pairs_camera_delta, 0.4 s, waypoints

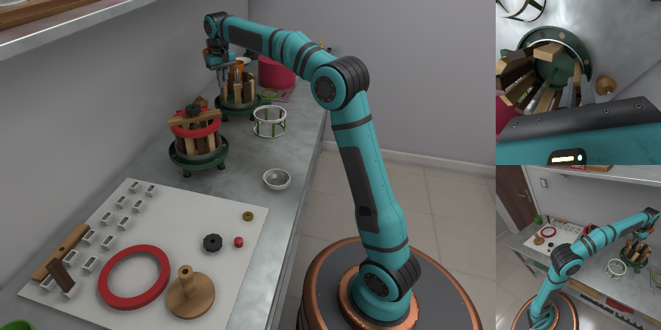R -101 -331 1255, 3 78 62, -86 34 -39, 10. Base. Camera 1499, -2 -78 -62

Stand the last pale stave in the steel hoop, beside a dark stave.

position x=+0 y=+0 z=+1 rotation rx=+0.0 ry=+0.1 rz=-0.1 grip=+19 | base forward=+0 left=+0 turn_left=+0.0
